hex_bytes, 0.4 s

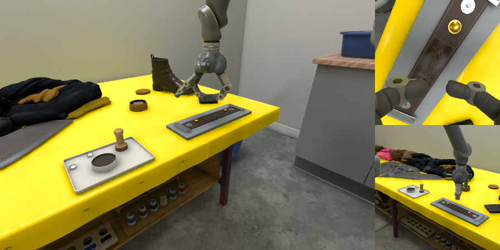R 82 247 733, 0 100 1, -92 0 39, 21, tips 0 -23 157, 30 124 157, 0 21 160, -30 125 157. Base. Camera 338, -1 44 90, 100 2 0

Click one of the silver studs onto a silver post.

BE9A9C7677F7817505DD2800800800800800800800800800800800800800800800
